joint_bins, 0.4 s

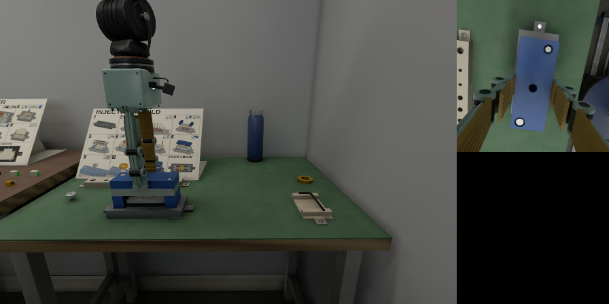R joints 26 41 120 0 19 65, 618 -294 885, 0 0 -100, -100 2 0, 57. Torso joints 167. Base. Camera 97 -494 1089, 96 -1 -28, -1 -100 -1

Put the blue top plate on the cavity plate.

128 128 128 128 127 129 105 128 128 128 128
